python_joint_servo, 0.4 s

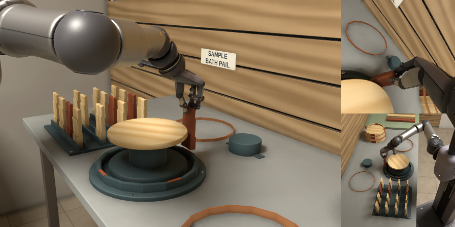R joints 94 112 79 130 -129 -60 57, 373 -408 134, 4 -3 -100, 87 -49 5, 4, tips 13 31 104, 21 47 106, 6 47 105, -8 36 47. Torso joints 779. Base. Camera -395 -772 380, 84 46 -29, 48 -88 0
arm.servo_j([1.644, 1.960, 1.373, 2.268, -2.252, -1.056, 1.002])
arm.gripper.move(0.004)
arm.move_thumb(0.013, 0.031, 0.104)
arm.move_index(0.021, 0.047, 0.106)
arm.move_middle(0.006, 0.047, 0.105)
arm.move_ring(-0.008, 0.036, 0.047)
torso.move(0.779)
base.move(0.000, 0.000, 0.000)

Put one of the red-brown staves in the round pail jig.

arm.servo_j([1.638, 1.968, 1.381, 2.310, -2.237, -1.118, 1.015])
arm.gripper.move(0.000)
arm.move_thumb(0.016, 0.043, 0.100)
arm.move_index(0.019, 0.040, 0.103)
arm.move_middle(0.005, 0.043, 0.103)
arm.move_ring(-0.008, 0.035, 0.048)
